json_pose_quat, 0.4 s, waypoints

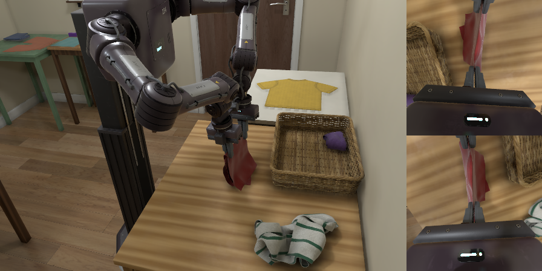R 378 -98 131, 11 11 -99, 98 -20 9, 3. L 403 25 132, 6 -15 -99, -98 19 -9, 3. Base. Camera 620 -1000 820, -29 79 -54, 95 30 -8
{"right": {"position": [0.378, -0.098, 0.131], "rotation": [0.006, -0.770, -0.633, -0.078], "gripper": 0.003}, "left": {"position": [0.403, 0.025, 0.132], "rotation": [0.024, 0.631, -0.772, 0.075], "gripper": 0.003}, "base": [0.000, 0.000, 0.000]}

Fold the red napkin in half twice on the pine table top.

{"right": {"position": [0.332, -0.088, 0.089], "rotation": [-0.051, -0.762, -0.633, -0.125], "gripper": 0.006}, "left": {"position": [0.358, 0.035, 0.090], "rotation": [-0.023, 0.624, -0.769, 0.136], "gripper": 0.001}}
